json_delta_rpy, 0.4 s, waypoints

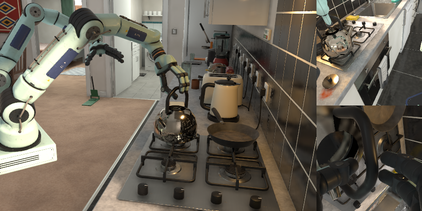R 672 -453 1163, 11 -63 -76, 22 -73 64, 30, tips 0 -27 177, 15 25 178, -15 25 178. L 556 33 1242, -22 -91 -35, -96 27 -10, 152, tips 0 92 177, 15 -91 178, -15 -91 178. Camera -127 -1427 1490, 55 78 -30, 82 -57 2

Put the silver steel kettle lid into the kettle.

{"right": {"position": {"x": -2.3, "y": 9.3, "z": 12.9}, "grip": 0.27, "thumb": {"thumb_x": 0.0, "thumb_y": -7.0, "thumb_z": 0.0}, "index": {"index_x": 0.0, "index_y": 8.0, "index_z": 0.0}, "middle": {"middle_x": 0.0, "middle_y": 8.0, "middle_z": 0.0}}, "left": {"position": {"x": 9.5, "y": -13.0, "z": -9.3}, "rotation": {"roll": -0.3, "pitch": -0.3, "yaw": 0.0}, "grip": 0.98, "thumb": {"thumb_x": 0.0, "thumb_y": -7.0, "thumb_z": 0.0}, "index": {"index_x": 0.0, "index_y": 7.0, "index_z": 0.0}, "middle": {"middle_x": 0.0, "middle_y": 7.0, "middle_z": 0.0}}}
